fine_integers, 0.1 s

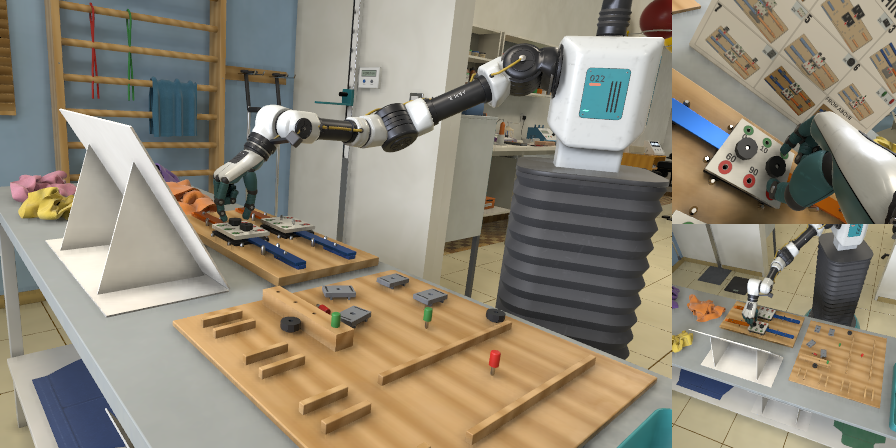R 453 -711 67, 0 0 -100, 87 -50 0, 22, tips 15 21 124, 15 72 125, 6 45 73, -10 41 65, -22 39 59. Base. Camera 1344 -165 315, -91 -32 -24, -35 93 7
45288,-71117,6690,-27195,-15685,-68,2209,1504,2130,12420,1519,7216,12516,620,4462,7281,-1005,4116,6504,-2163,3950,5926,0,0,0

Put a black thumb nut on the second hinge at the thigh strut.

45690,-69177,9032,-27264,-15643,-54,2387,1524,1994,12421,1535,7359,12476,624,4361,7372,-1008,4068,6533,-2137,3919,5855,0,1,1
